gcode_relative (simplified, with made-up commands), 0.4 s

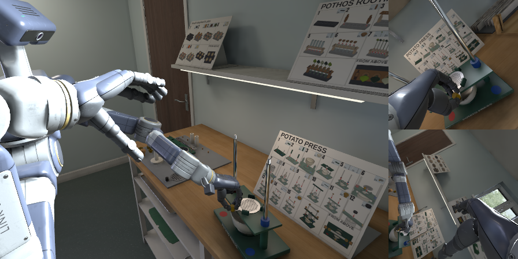R 321 -360 539, 67 23 -71, 36 73 58, 96, tips 15 -12 123, 21 106 124, 4 106 125, -13 107 122, -28 104 102. L 579 -148 134, 17 1 -99, -98 -6 -17, 7, tips 15 -35 123, 24 -57 125, 6 -57 125, -10 -43 56, -22 -42 51. Base. Camera 300 -756 675, 24 90 -37, 96 -28 -6

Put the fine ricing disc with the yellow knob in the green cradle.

T2 G91 G1 X0.2 Y-0.1 Z-1.2 A0.0 B0.0 C0.0 S8.1
T2 M100 (thumb) -1.1 13.7 4.1
T2 M100 (index) 2.3 -11.1 3.5
T2 M100 (middle) 0.5 -9.5 3.8
